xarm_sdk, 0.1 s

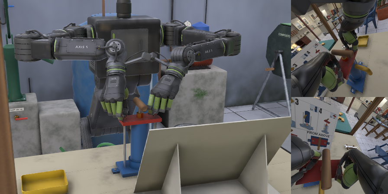R 527 -168 182, 2 19 -98, 84 -54 -9, 2, tips 18 34 105, 18 58 108, 7 44 70, -10 40 62, -21 39 56. L 534 -68 183, -1 -20 -98, -69 71 -14, 2, tips 18 -34 106, 19 -58 108, 7 -43 70, -10 -40 62, -21 -39 56. Base. Camera 1591 -518 612, -89 35 -30, 36 93 1
right.set_servo_cartesian([527.3, -168.1, 181.8, -174.7, -9.9, 56.1])
right.set_gripper_position(17)
right.move_thumb(17.5, 34.1, 105.1)
right.move_index(18.3, 58.4, 107.8)
right.move_middle(6.8, 43.9, 69.9)
right.move_ring(-9.7, 40.1, 62.1)
right.move_little(-20.6, 39.1, 55.9)
left.set_servo_cartesian([534.0, -68.0, 182.8, -171.9, -8.7, -137.1])
left.set_gripper_position(17)
left.move_thumb(18.0, -33.8, 105.9)
left.move_index(19.5, -57.9, 108.2)
left.move_middle(6.5, -43.4, 69.7)
left.move_ring(-9.5, -40.1, 62.0)
left.move_little(-20.6, -39.1, 55.9)
base.move(0.0, 0.0, 0.0)

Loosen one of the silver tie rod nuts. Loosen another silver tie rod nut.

right.set_servo_cartesian([527.5, -167.2, 179.6, -179.5, -11.2, 84.5])
right.set_gripper_position(0)
right.move_thumb(18.4, 39.2, 103.3)
right.move_index(20.3, 49.3, 103.7)
right.move_middle(6.8, 43.9, 66.9)
right.move_ring(-9.7, 40.1, 59.1)
right.move_little(-20.2, 39.9, 54.1)
left.set_servo_cartesian([533.0, -67.0, 181.8, -174.3, -10.3, -124.2])
left.set_gripper_position(0)
left.move_thumb(18.6, -41.2, 102.5)
left.move_index(20.4, -49.0, 103.7)
left.move_middle(6.6, -43.4, 66.7)
left.move_ring(-9.5, -40.1, 59.0)
left.move_little(-20.2, -39.9, 54.1)
base.move(0.1, 0.0, 0.0)
